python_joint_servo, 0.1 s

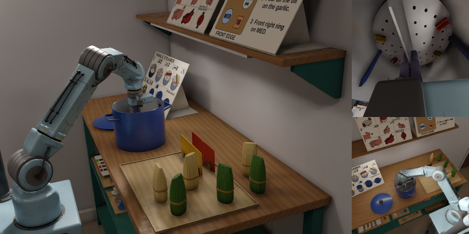R joints -17 40 35 83 -45 75 -65, 509 354 118, 0 1 -100, 99 17 0, 2. Torso joints 480. Camera 129 -1221 706, 31 88 -35, 93 -35 -5
arm.servo_j([-0.304, 0.703, 0.604, 1.455, -0.782, 1.311, -1.127])
arm.gripper.move(0.002)
torso.move(0.480)

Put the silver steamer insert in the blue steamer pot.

arm.servo_j([-0.304, 0.711, 0.600, 1.471, -0.782, 1.286, -1.112])
arm.gripper.move(0.000)
